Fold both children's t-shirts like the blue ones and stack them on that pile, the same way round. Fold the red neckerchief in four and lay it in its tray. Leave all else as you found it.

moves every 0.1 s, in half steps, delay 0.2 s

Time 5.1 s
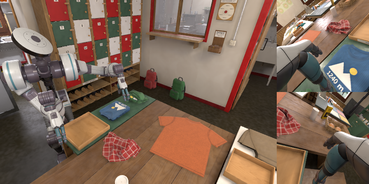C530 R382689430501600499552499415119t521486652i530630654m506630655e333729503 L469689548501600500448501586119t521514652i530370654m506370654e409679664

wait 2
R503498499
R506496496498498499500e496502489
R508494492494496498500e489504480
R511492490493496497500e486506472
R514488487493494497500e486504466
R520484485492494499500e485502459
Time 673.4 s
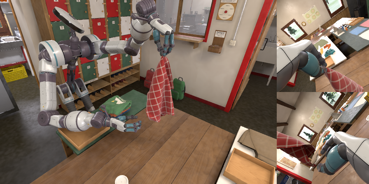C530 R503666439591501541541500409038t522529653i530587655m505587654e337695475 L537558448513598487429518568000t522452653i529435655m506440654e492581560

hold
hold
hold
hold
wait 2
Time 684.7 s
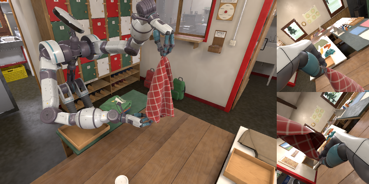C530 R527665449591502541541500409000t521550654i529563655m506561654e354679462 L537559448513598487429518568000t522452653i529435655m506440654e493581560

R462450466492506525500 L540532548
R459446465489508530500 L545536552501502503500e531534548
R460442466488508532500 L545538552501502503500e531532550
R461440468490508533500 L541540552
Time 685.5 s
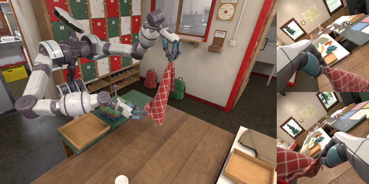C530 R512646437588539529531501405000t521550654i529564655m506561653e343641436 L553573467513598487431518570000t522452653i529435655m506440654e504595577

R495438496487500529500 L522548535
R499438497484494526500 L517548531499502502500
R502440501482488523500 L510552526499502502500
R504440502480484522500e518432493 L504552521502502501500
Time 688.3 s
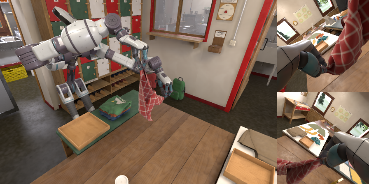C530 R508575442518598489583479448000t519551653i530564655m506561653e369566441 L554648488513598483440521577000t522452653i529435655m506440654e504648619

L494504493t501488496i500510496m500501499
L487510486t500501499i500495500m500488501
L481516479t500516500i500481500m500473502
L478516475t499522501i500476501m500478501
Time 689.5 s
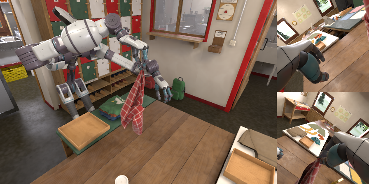C530 R508575443518598489583479448000t519551653i530564655m506561653e369566441 L549652482513598483440521577044t522474654i530410655m506410654e502651614

L499500502499498502500
L498502506496496505500
L495504511490492509500
L492506514486488512500e496520524
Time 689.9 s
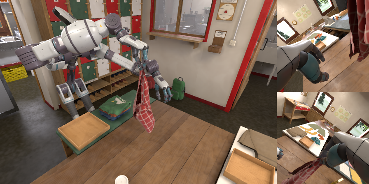C530 R508575442518598489583479448000t519551653i530564655m506561653e369566441 L549652482512598483439521577044t522474654i530410655m506410654e502651614

Re499492502 L490506518483486514500
L489508519480484515500
L489506519479482517500
L487512520481482518500
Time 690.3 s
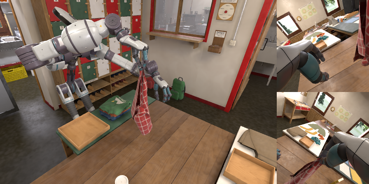C530 R508576443518598489583479448000t519551653i530564655m506561653e369566441 L547654484506597475432522570044t522474654i530410655m506410654e501655619

L488510519479482517500
L488510519479482517500
L489512521479482517500
L489510521479482517500
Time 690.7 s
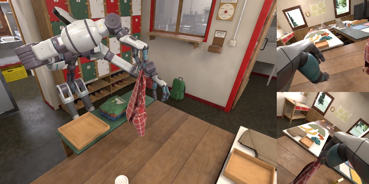C530 R508575442518598489583479448000t519551653i530564655m506561653e369565441 L544655488498591459420523555044t522474654i530410655m506410654e497662625

L487512520479482517500
L486510518481482518500
L486512518481482518500
L488510519479482517500
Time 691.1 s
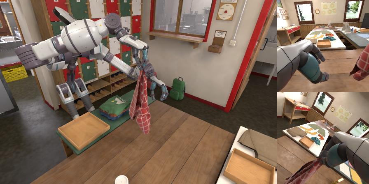C530 R508575443518598489583479448000t519551653i530564655m506561653e369565441 L541657492493584446412520543044t522474654i530410655m506410654e491671630

L487512520479484517500
L487512520479482517500
L488512519479482517500
L486512518479482517500e461538514
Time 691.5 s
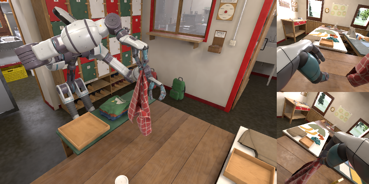C530 R508575442518598489583479448000t519551653i530564655m506561653e369565441 L538659496490573432404512527044t522474654i530410655m506410654e484680634

L487510516482484516500e465534511
L487508514486486513500
L492506509490490509500
L496504505493494506500
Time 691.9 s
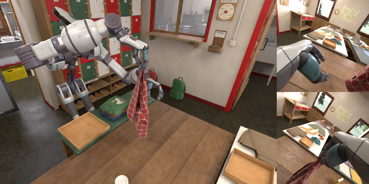C530 R508575443518598489583479448000t519551653i530564655m506561653e369565441 L535660499491561421401503514044t522474654i530410655m506410654e476688637

L499502502
hold
hold
hold
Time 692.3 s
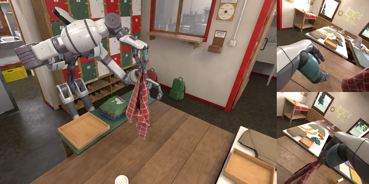C530 R508575443518598489583479448000t519551653i530564655m506561653e369565441 L534661500492557418400500510044t522474654i530410655m506410654e472692637

hold
hold
hold
hold
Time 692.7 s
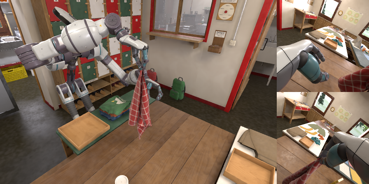C530 R508575443518598489583479448000t519551653i530564655m506561653e369565441 L534661500492557419400500510044t522474654i530410655m506410654e472692637

hold
hold
hold
hold
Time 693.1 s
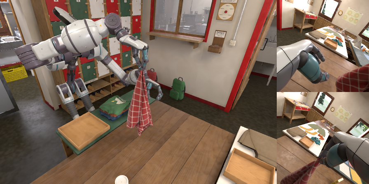C530 R508575443518598489583479448000t519551653i530564655m506561653e369565441 L534661500492557419400500510044t522474654i530410655m506410654e472691637

hold
hold
hold
hold
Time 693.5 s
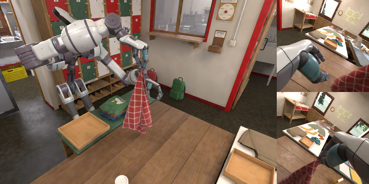C530 R508575443518598489583479448000t519551653i530564655m506561653e369565441 L534661500492557419400500510044t522474654i530410655m506410654e472691637

hold
hold
hold
hold
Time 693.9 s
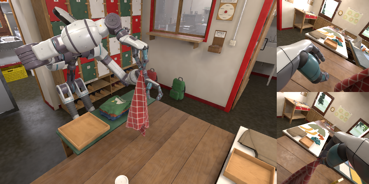C530 R508575443518598489583479448000t519551653i530564655m506561653e369565441 L534661500492557419400500510044t522474654i530410655m506410654e472691637

hold
hold
hold
hold
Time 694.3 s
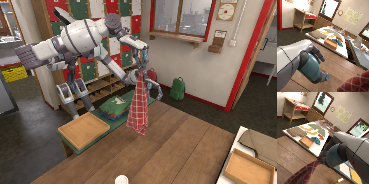C530 R508575443518598489583479448000t519551653i530564655m506561653e369565441 L534661500492557419400500510044t522474654i530410655m506410654e472691637

hold
hold
hold
hold
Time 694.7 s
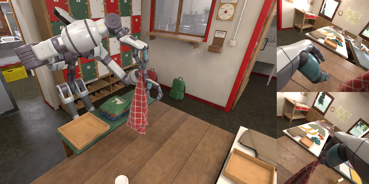C530 R508575443518598489583479448000t519551653i530564655m506561653e369565441 L534661500492557419400500510044t522474654i530410655m506410654e472691637

hold
hold
hold
hold
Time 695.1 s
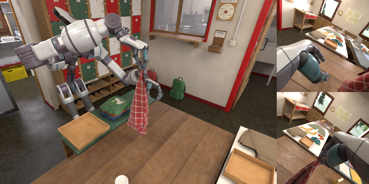C530 R508575443518598489583479448000t519551653i530564655m506561653e369565441 L534661500492557419400500510044t522474654i530410655m506410654e472691637

hold
hold
hold
hold
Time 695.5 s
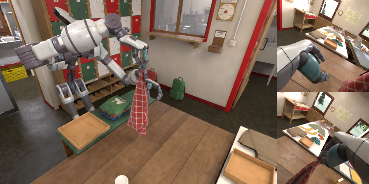C530 R508575443518598489583479448000t519551653i530564655m506561653e369565441 L534661500492557419400500510044t522474654i530410655m506410654e472691637

hold
hold
hold
hold
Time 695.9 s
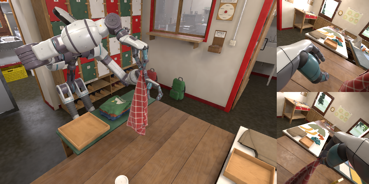C530 R508575443518598489583479448000t519551653i530564655m506561653e369565441 L534661500492557419400500510044t522474654i530410655m506410654e472691637

hold
hold
hold
hold
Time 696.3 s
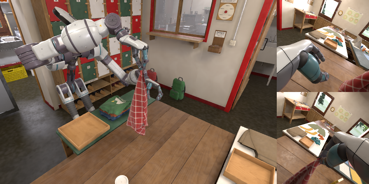C530 R508575443518598489583479448000t519551653i530564655m506561653e369565441 L534661500492557419400500510044t522474654i530410655m506410654e472691637

hold
hold
hold
hold
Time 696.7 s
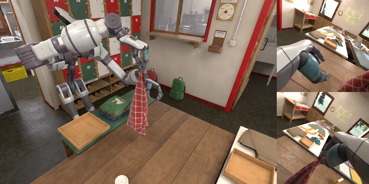C530 R508575443518598489583479448000t519551653i530564655m506561653e369565441 L534661500492557419400500510044t522474654i530410655m506410654e472691637

hold
hold
hold
hold
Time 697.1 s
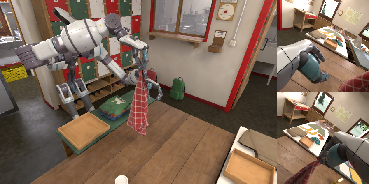C530 R508575443518598489583479448000t519551653i530564655m506561653e369565441 L534661500492557419400500510044t522474654i530410655m506410654e472691637

hold
hold
hold
hold
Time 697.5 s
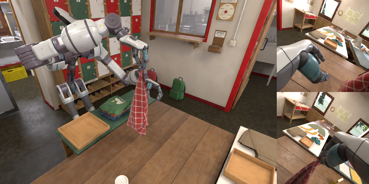C530 R508575443518598489583479448000t519551653i530564655m506561653e369565441 L534661500492557419400500510044t522474654i530410655m506410654e472691637

hold
R500500500499496502500
R500498500499494502500
R500496500500488500500
R500494500500482500500
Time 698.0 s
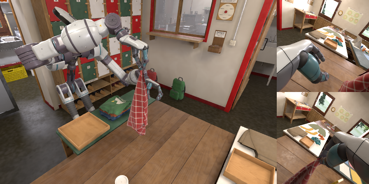C530 R508575443518598489583479448000t519551653i530564655m506561653e369565441 L534661500492557419400500510044t522474654i530410655m506410654e472691637

R500494500500476500500
R502492501501474498500
R502492501500472500500
R502492501500472500500
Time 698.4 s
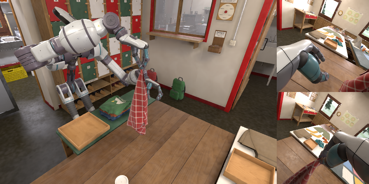C530 R509574443519598491590479461000t519551653i530563655m506561653e368567440 L534661500492558419400500510044t522474654i530410655m506410654e472691637

R502492501502472501500e501510498
R502494501502472501500e504508500
R502492501501472498500
R501494503501472498500
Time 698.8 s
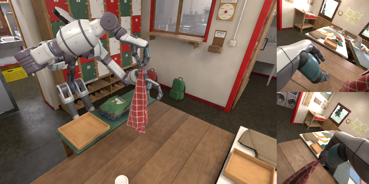C530 R509572443520598495596480480000t519551653i530563655m506561654e368570439 L534661500492557419400500510044t522474654i530410655m506410654e472691637

R502492501502472501500
R504490502502472501500
R504492502500472500500
R503492503500472500500
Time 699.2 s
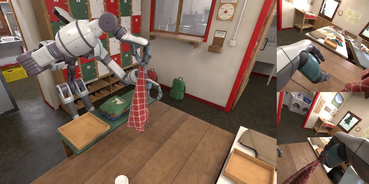C530 R509570444521598500598479500000t518551653i530562655m506562654e370572439 L534661500492558419400500510044t522474654i530410655m506410654e471691637

R502490501500472500500
R502492501502472501500
R504494502502472501500e527498514
R504492502500472500500
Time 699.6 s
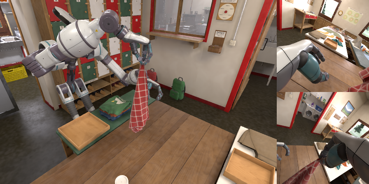C530 R510568444521598504596479520000t518551653i530562655m506562654e375574441 L534661500492558419400500510044t522474654i530410655m506410654e471691637

R503490503499472502500
R502492501499472502500
R504492502500472500500
R504492502500474500500
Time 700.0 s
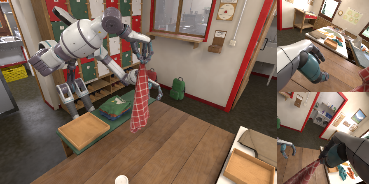C530 R510567445519598508590479539000t518551653i529562655m506562654e381574444 L534661500492558419400500510044t522474654i530410655m506410654e471691637

R503492503500474500500
R504490502499472502500
R504490502499472502500
R503492503499472502500
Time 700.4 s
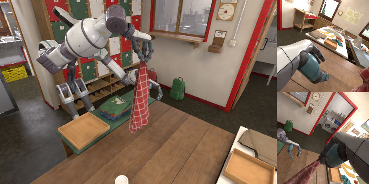C530 R511565445518598512580479556000t517551653i529561654m506563654e389573449 L534661500492558419400500510044t522474654i530410655m506410654e471691637

R503494503499476502500
R504492502499480502500
R502494501499484502500
R499498502499490502500
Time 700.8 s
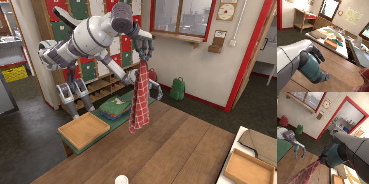C530 R512564446515598515568479571000t517551653i529561654m506563654e399567458 L534661500492558419400500510044t522474654i530410655m506410654e471691637

hold
R498500499
R499500497500500500500
R500500500
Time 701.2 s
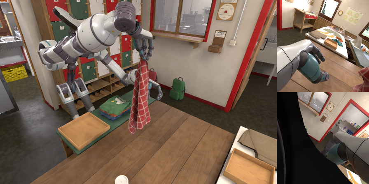C530 R512563446513598515563480575000t517551653i529561654m506563654e405563464 L534661500492557419400500510044t522474654i530410655m506410654e471691637

hold
hold
hold
hold
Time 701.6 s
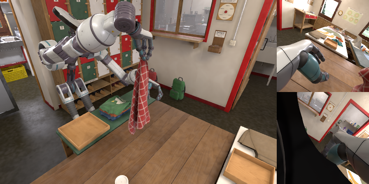C530 R512563446513598516563480575000t517551653i529561654m506563654e405563464 L534661500492558419400500510044t522474654i530410655m506410654e471691637

hold
hold
hold
hold
